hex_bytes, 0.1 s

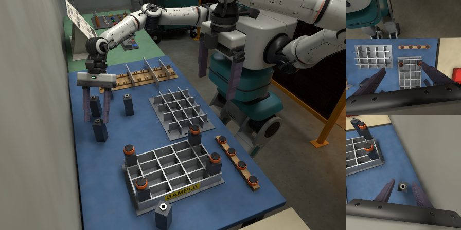R -282 577 662, -7 86 -51, -99 0 13, 60. L 126 388 607, 0 100 0, 48 0 -88, 128. Base. Camera 687, 0 64 76, 100 0 0

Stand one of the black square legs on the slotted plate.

7BB80287C800800800873800800800800800800000800800800
